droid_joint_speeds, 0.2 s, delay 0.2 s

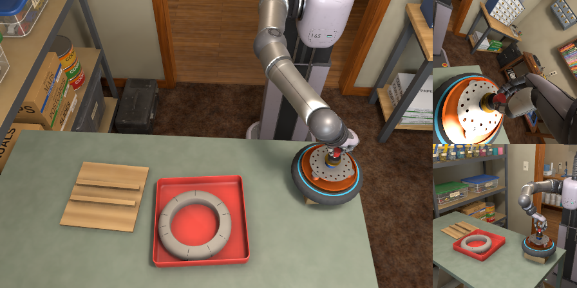R joints 99 14 77 43 -40 -88 -88, 567 -4 187, 0 0 -100, -42 91 0, 14, tips 12 25 104, 20 52 105, 5 52 105, -9 36 47. Torso joints 829. Base. Camera 1128 -301 984, -58 -3 -81, -5 100 0

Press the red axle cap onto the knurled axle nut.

[-0.03, -0.01, -0.01, -0.01, 0.00, 0.02, -0.02, 1.00, -0.004, -0.017, 0.008, 0.003, 0.012, 0.006, -0.001, 0.014, 0.008, 0.000, 0.000, 0.000, 0.000, 0.000, 0.000, 0.00]
